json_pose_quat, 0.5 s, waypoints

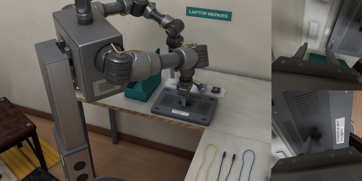R 520 -42 39, 0 0 -100, -77 -64 0, 34. L 572 152 94, 0 0 -100, -77 -63 0, 61. Camera -326 -1263 1219, 33 73 -60, 89 -45 -5
{"right": {"position": [0.520, -0.042, 0.039], "rotation": [0.001, -0.904, 0.427, -0.001], "gripper": 0.034}, "left": {"position": [0.572, 0.152, 0.094], "rotation": [0.001, -0.904, 0.428, -0.001], "gripper": 0.061}}

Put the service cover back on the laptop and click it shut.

{"right": {"position": [0.520, -0.041, 0.057], "rotation": [0.001, -0.905, 0.426, -0.001], "gripper": 0.060}, "left": {"position": [0.573, 0.152, 0.094], "rotation": [0.001, -0.904, 0.428, 0.000]}}
